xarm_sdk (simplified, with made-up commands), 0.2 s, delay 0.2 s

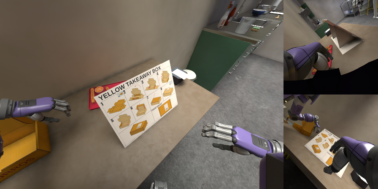R 259 -269 929, 31 53 -79, 39 69 61, 62, tips 15 8 124, 21 85 125, 4 86 125, -12 86 122. L 360 349 938, 10 -14 -99, -58 80 -17, 32, tips 15 -23 125, 22 -70 125, 4 -70 125, -13 -71 122. Base. Head -1 50. Camera 161 -1 1319, 64 -1 -76, -1 -100 0
right.set_servo_cartesian([259.0, -269.2, 928.9, 142.0, 0.0, 150.3])
right.set_gripper_position(551)
right.move_thumb(14.8, 8.2, 124.1)
right.move_index(20.6, 85.1, 125.3)
right.move_middle(4.2, 85.8, 125.3)
right.move_ring(-12.3, 86.1, 122.0)
left.set_servo_cartesian([359.6, 348.9, 938.1, -170.1, 0.1, -144.3])
left.set_gripper_position(285)
left.move_thumb(15.2, -23.1, 124.5)
left.move_index(21.6, -70.2, 125.3)
left.move_middle(3.8, -70.5, 124.9)
left.move_ring(-12.6, -70.9, 121.7)
base.move(0.0, 0.0, 0.0)
head.move(-0.8, 49.8)

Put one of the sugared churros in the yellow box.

right.set_servo_cartesian([258.3, -269.2, 928.9, 142.0, 0.1, 150.3])
right.set_gripper_position(553)
right.move_thumb(14.9, 8.5, 124.1)
right.move_index(20.8, 85.3, 125.8)
right.move_middle(3.7, 85.8, 125.6)
left.set_servo_cartesian([358.6, 348.9, 938.6, -170.1, 0.2, -144.2])
left.set_gripper_position(287)
left.move_thumb(15.3, -23.2, 124.3)
left.move_middle(3.9, -69.8, 124.8)
left.move_ring(-12.8, -71.1, 121.9)
base.move(20.4, -24.8, -7.4)
